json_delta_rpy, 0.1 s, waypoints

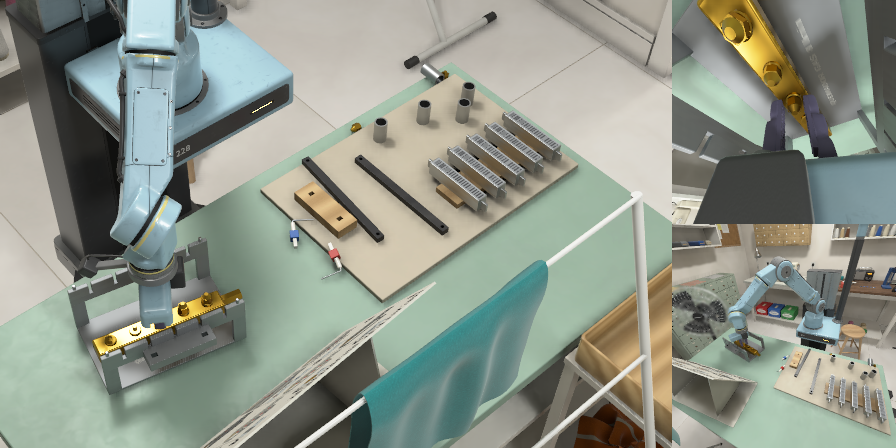R 521 -325 50, 0 0 -100, 84 -54 0, 20. Camera 1408 -803 1369, -48 45 -75, 66 75 3

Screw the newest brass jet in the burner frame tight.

{"arm": {"position": {"x": 0.7, "y": -4.6, "z": 0.2}, "rotation": {"roll": -0.1, "pitch": 0.1, "yaw": 18.6}}}
